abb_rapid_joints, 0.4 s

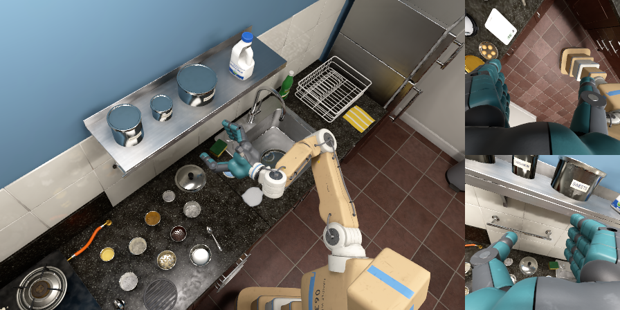R joints 29 96 132 39 -101 151, 489 -539 612, 67 -69 -29, -63 -73 27, 109, tips 0 -69 181, 43 66 184, 14 66 184, -14 66 184, -43 66 184. L joints -19 145 47 -34 108 -119, 376 614 660, 0 0 -100, 0 -100 0, 156, tips 0 97 180, 43 -93 183, 14 -93 183, -14 -93 183, -43 -93 183. Torso joints 627. Camera 553 102 1616, -10 -51 -85, -99 -1 12
T_ROB_R: MoveAbsJ [29.0,96.2,131.5,38.9,-101.3,151.2], vmax, fine, tool0;
T_ROB_R: g_MoveTo 108.8;
T_ROB_R: Set_thumb [0.0,-68.8,180.6];
T_ROB_R: Set_index [42.7,65.9,183.9];
T_ROB_R: Set_middle [14.2,65.9,183.9];
T_ROB_R: Set_ring [-14.2,65.9,183.9];
T_ROB_R: Set_little [-42.7,65.9,183.9];
T_ROB_L: MoveAbsJ [-18.9,145.3,46.7,-33.6,108.2,-119.5], vmax, fine, tool0;
T_ROB_L: g_MoveTo 156.4;
T_ROB_L: Set_thumb [0.0,96.6,180.2];
T_ROB_L: Set_index [42.7,-93.4,183.4];
T_ROB_L: Set_middle [14.2,-93.4,183.4];
T_ROB_L: Set_ring [-14.2,-93.4,183.4];
T_ROB_L: Set_little [-42.7,-93.4,183.4];
Set_torso [627.3];

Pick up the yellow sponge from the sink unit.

T_ROB_R: MoveAbsJ [14.7,103.1,129.1,42.5,-94.0,161.1], vmax, fine, tool0;
T_ROB_R: g_MoveTo 127.8;
T_ROB_R: Set_thumb [0.0,-78.4,180.5];
T_ROB_R: Set_index [42.7,75.4,183.8];
T_ROB_R: Set_middle [14.2,75.4,183.8];
T_ROB_R: Set_ring [-14.2,75.4,183.8];
T_ROB_R: Set_little [-42.7,75.4,183.8];
T_ROB_L: MoveAbsJ [-19.0,145.4,46.7,-33.6,108.2,-119.5], vmax, fine, tool0;
